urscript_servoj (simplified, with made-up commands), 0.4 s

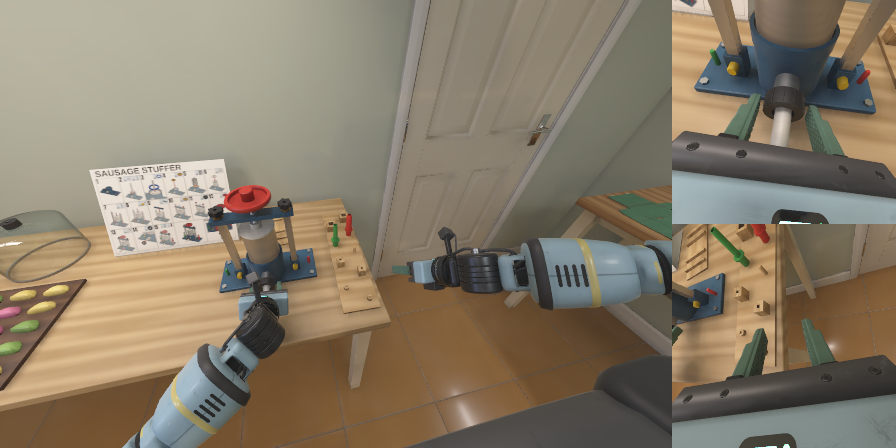R joints 115 66 -123 118 24 -30 91, 525 -283 873, 67 28 -69, 14 -96 -26, 44. L joints 47 15 -51 98 -23 -68 53, 584 99 815, 87 7 -50, 0 -99 -13, 56. Torso joints 441. Base. Head -12 40. Camera 177 -17 1363, 75 -16 -64, -21 -98 0
right: servoj([2.0028, 1.1571, -2.1547, 2.0643, 0.4185, -0.5314, 1.5905])
right: rq_move(153)
left: servoj([0.8161, 0.2673, -0.8844, 1.7050, -0.3985, -1.1869, 0.9286])
left: rq_move(124)
set_torso([0.441])
set_base([0.000, 0.000, 0.0000])
set_head([-0.2078, 0.6973])

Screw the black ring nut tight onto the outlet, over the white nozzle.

right: servoj([1.9993, 1.1561, -2.1544, 2.0623, 0.4156, -0.5301, 1.5926])
left: servoj([0.6775, 0.3316, -0.6866, 1.7602, -0.1528, -0.7853, 1.2076])
set_head([-0.2096, 0.6961])
